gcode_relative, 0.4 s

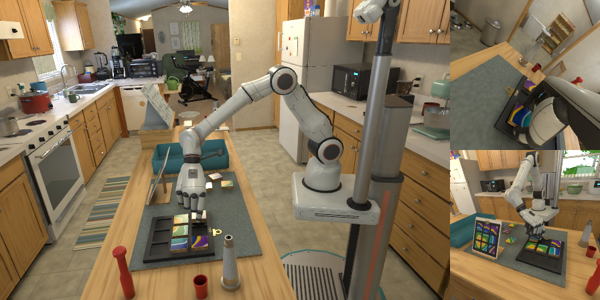R 556 289 55, 7 1 -100, -27 96 -1, 32, tips 21 31 176, 22 103 177, 9 64 89, -14 61 80, -31 59 72. Base. Camera 264 1161 694, 18 -91 -38, -98 -18 -5

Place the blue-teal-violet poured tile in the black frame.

G91 G1 X-0.5 Y0.9 Z-6.5 A0.4 B0.4 C0.0 S16.6
